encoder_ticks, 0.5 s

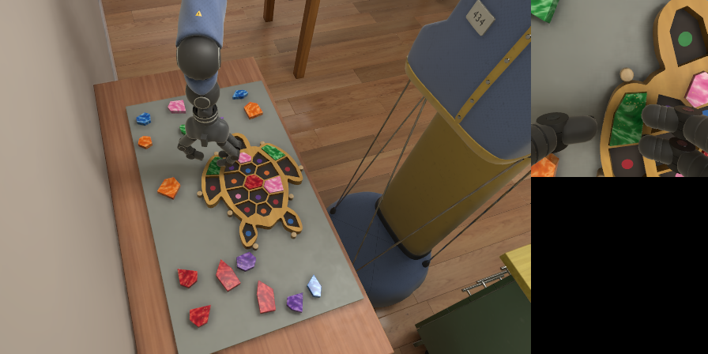R joints 100 37 -125 107 -59 0 8, 703 -218 914, -2 2 -100, -86 50 3, 38, tips 0 -31 159, 15 29 160, -15 29 160. Torso joints 827. Camera 886 384 1813, -28 -46 -84, -91 42 8
3183,2467,623,3269,1372,2053,2139,38,0,-31,159,15,29,160,-15,29,160,827

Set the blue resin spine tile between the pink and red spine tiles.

3194,2523,614,3176,1354,2098,1773,49,0,-37,160,15,35,161,-15,35,161,826
